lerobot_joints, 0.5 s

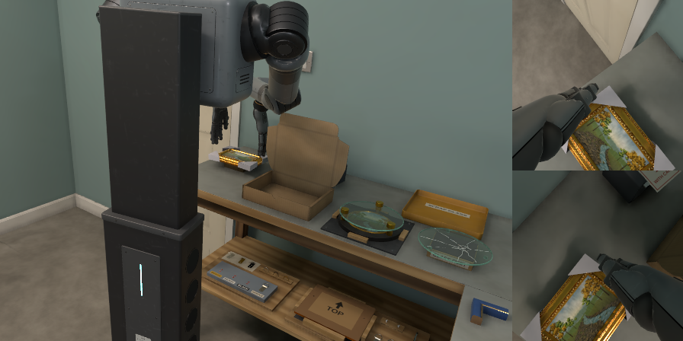R joints 48 -1 -34 50 33 -76 139, 658 65 157, 19 75 -64, -7 -64 -77, 28, tips 58 103 74, 33 143 97, 6 153 101, -22 144 97. L joints 52 28 -49 53 69 -73 104, 676 139 153, -9 -77 -64, -16 -62 77, 28, tips 58 -103 74, 33 -142 96, 6 -153 101, -22 -144 97. Torso joints 837. Base. Camera -837 -493 622, 88 30 -36, 35 -93 7
{"right_j1.pos": 47.9, "right_j2.pos": -1.5, "right_j3.pos": -33.7, "right_j4.pos": 50.5, "right_j5.pos": 32.7, "right_j6.pos": -76.1, "right_j7.pos": 138.6, "right_grip.pos": 29, "right_thumb_x.pos": 58.1, "right_thumb_y.pos": 103.4, "right_thumb_z.pos": 73.5, "right_index_x.pos": 33.3, "right_index_y.pos": 142.6, "right_index_z.pos": 96.7, "right_middle_x.pos": 5.6, "right_middle_y.pos": 152.9, "right_middle_z.pos": 101.0, "right_ring_x.pos": -21.9, "right_ring_y.pos": 144.0, "right_ring_z.pos": 96.8, "left_j1.pos": 51.8, "left_j2.pos": 27.8, "left_j3.pos": -48.8, "left_j4.pos": 52.7, "left_j5.pos": 69.1, "left_j6.pos": -73.0, "left_j7.pos": 103.8, "left_grip.pos": 29, "left_thumb_x.pos": 58.3, "left_thumb_y.pos": -103.3, "left_thumb_z.pos": 73.7, "left_index_x.pos": 33.3, "left_index_y.pos": -142.4, "left_index_z.pos": 96.2, "left_middle_x.pos": 5.6, "left_middle_y.pos": -153.0, "left_middle_z.pos": 101.3, "left_ring_x.pos": -21.8, "left_ring_y.pos": -143.8, "left_ring_z.pos": 96.9, "t1.pos": 837.2, "forward.pos": 0.0, "left.pos": 0.0, "turn_left.pos": 0.0}

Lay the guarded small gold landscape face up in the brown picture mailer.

{"right_j1.pos": 51.1, "right_j2.pos": -1.5, "right_j3.pos": -40.1, "right_j4.pos": 41.1, "right_j5.pos": 39.5, "right_j6.pos": -68.1, "right_j7.pos": 137.6, "right_grip.pos": 29, "right_thumb_x.pos": 58.5, "right_thumb_y.pos": 102.9, "right_thumb_z.pos": 73.8, "right_index_x.pos": 32.9, "right_index_y.pos": 142.3, "right_index_z.pos": 96.9, "right_middle_x.pos": 5.6, "right_middle_y.pos": 153.0, "right_middle_z.pos": 100.9, "right_ring_x.pos": -21.9, "right_ring_y.pos": 144.1, "right_ring_z.pos": 96.6, "left_j1.pos": 52.4, "left_j2.pos": 23.6, "left_j3.pos": -50.0, "left_j4.pos": 44.1, "left_j5.pos": 69.4, "left_j6.pos": -69.0, "left_j7.pos": 99.7, "left_grip.pos": 29, "left_thumb_x.pos": 57.9, "left_thumb_y.pos": -103.5, "left_thumb_z.pos": 73.7, "left_index_x.pos": 33.1, "left_index_y.pos": -142.5, "left_index_z.pos": 96.2, "left_middle_x.pos": 5.6, "left_middle_y.pos": -152.4, "left_middle_z.pos": 101.9, "left_ring_x.pos": -21.5, "left_ring_y.pos": -143.8, "left_ring_z.pos": 96.7, "t1.pos": 836.2, "forward.pos": -0.1, "left.pos": 0.0, "turn_left.pos": 0.0}
